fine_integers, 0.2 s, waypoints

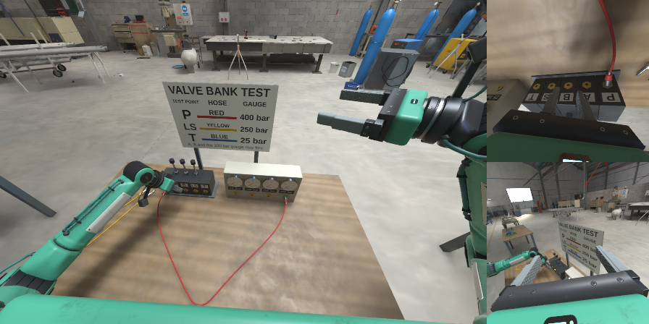R 462 -167 565, 62 78 -13, 79 -61 8, 110. L 578 334 110, 39 -22 -89, 39 92 -6, 34. Base. Camera 137 4 705, 73 4 -68, 5 -100 0
46172,-16654,56452,-17938,-9512,-16376,11000,57801,33443,10996,5246,26425,-2042,3441,0,0,0

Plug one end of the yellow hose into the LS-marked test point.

46185,-16641,56451,-17939,-9514,-16387,11000,58020,38872,10996,5766,26322,-1896,3441,1,-2,0
